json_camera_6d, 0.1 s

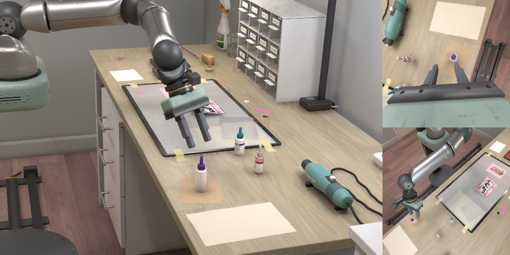R 18 31 1581, 35 94 4, -78 31 -54, 40. Camera 742, 2 -93 -38
{"arm": {"position": [0.018, 0.031, 1.581], "rotation": [0.518, -0.158, -0.840, -0.782, 0.309, -0.541], "gripper": 0.040}}

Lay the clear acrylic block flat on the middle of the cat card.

{"arm": {"position": [0.029, 0.012, 1.616], "rotation": [0.318, -0.048, -0.947, -0.876, 0.367, -0.313], "gripper": 0.040}}
